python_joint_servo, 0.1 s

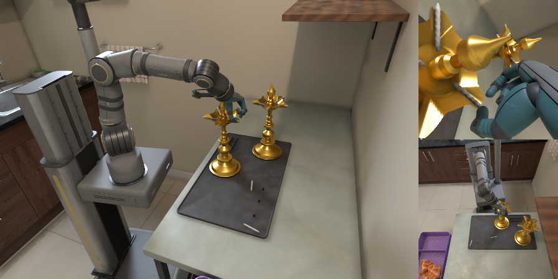R joints 57 0 55 98 33 57 -80, 489 65 237, 22 -10 -97, 49 87 2, 8, tips 14 24 90, 15 54 92, 6 37 60. Torso joints 466. Base. Camera 579 -703 660, -21 82 -54, 98 21 -6
arm.servo_j([0.992, 0.000, 0.952, 1.705, 0.583, 0.987, -1.392])
arm.gripper.move(0.008)
arm.move_thumb(0.014, 0.024, 0.090)
arm.move_index(0.015, 0.054, 0.092)
arm.move_middle(0.006, 0.037, 0.060)
torso.move(0.466)
base.move(0.000, 0.000, 0.000)

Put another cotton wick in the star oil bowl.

arm.servo_j([0.993, -0.001, 0.951, 1.698, 0.582, 0.994, -1.389])
arm.gripper.move(0.009)
arm.move_middle(0.006, 0.036, 0.062)
